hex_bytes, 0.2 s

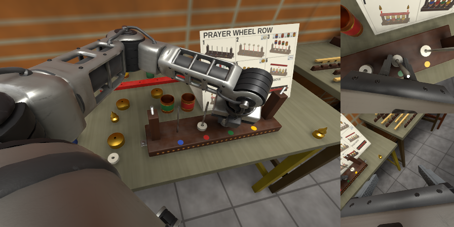R 496 151 3, 35 71 61, 87 0 -50, 110. L 183 365 315, 12 91 39, 95 0 -30, 29. Base. Head 38 47. Camera 1171, 0 73 69, 100 0 0

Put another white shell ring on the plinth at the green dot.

8008008008008008000007FF80080980080080099F800800800800800
